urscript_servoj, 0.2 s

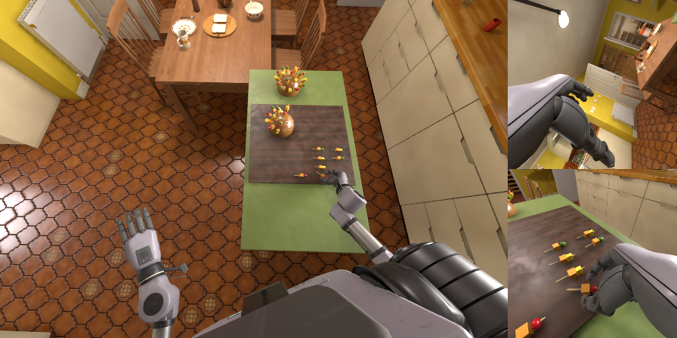R joints -39 26 105 -18 -38 121, 297 -431 30, 50 30 -81, 29 -94 -18, 15, tips 15 25 124, 22 67 126, 5 44 74, -11 40 66, -27 37 59. L joints -49 22 130 -83 -24 71, 331 316 261, 68 42 -60, -73 29 -62, 96, tips 15 12 123, 26 -105 124, 5 -106 125, -16 -106 122, -40 -102 103. Torso joints 636. Base. Camera 209 -18 840, 29 -11 -95, -35 -94 0
servoj([-0.6807, 0.4484, 1.8395, -0.3228, -0.6579, 2.1172]) # right
rq_move(214) # right
set_thumb([0.015, 0.025, 0.124]) # right
set_index([0.022, 0.067, 0.126]) # right
set_middle([0.005, 0.044, 0.074]) # right
set_ring([-0.011, 0.040, 0.066]) # right
set_little([-0.027, 0.037, 0.059]) # right
servoj([-0.8476, 0.3924, 2.2696, -1.4492, -0.4174, 1.2448]) # left
rq_move(0) # left
set_thumb([0.015, 0.012, 0.123]) # left
set_index([0.026, -0.105, 0.124]) # left
set_middle([0.005, -0.106, 0.125]) # left
set_ring([-0.016, -0.106, 0.122]) # left
set_little([-0.040, -0.102, 0.103]) # left
set_torso([0.636])
set_base([0.000, 0.000, 0.0000])

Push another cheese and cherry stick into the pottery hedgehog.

servoj([-0.6670, 0.4333, 1.8204, -0.3260, -0.6486, 2.1031]) # right
rq_move(233) # right
set_thumb([0.015, 0.029, 0.124]) # right
set_index([0.021, 0.060, 0.125]) # right
set_ring([-0.012, 0.041, 0.066]) # right
servoj([-0.8482, 0.3944, 2.2694, -1.4495, -0.4179, 1.2470]) # left
set_base([0.000, 0.000, 0.0002])
